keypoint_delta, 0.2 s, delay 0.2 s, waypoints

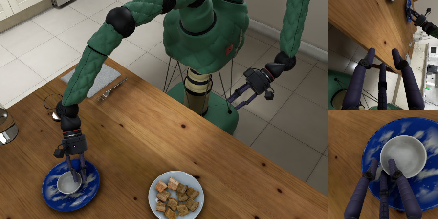R -289 968 479, 18 67 -72, -95 -8 -32, 27. L 268 878 752, -76 52 -38, -40 -84 -36, 40. Camera 1000, 0 78 63, 100 0 0

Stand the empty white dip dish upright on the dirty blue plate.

R500480510504500502495500499 L500500500499500500500500499
